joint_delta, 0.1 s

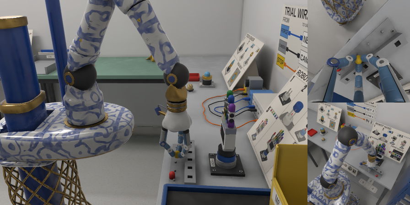R joints 28 24 4 125 -3 30 -34, 394 -154 843, 1 0 -100, 98 21 1, 12, tips 0 -15 146, 12 7 146, -12 7 146. Torso joints 500. Base. Camera 378 -903 1311, -7 93 -37, 100 6 -4

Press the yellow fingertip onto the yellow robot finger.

R492459513453503589491488t500512494i485491491m515492491
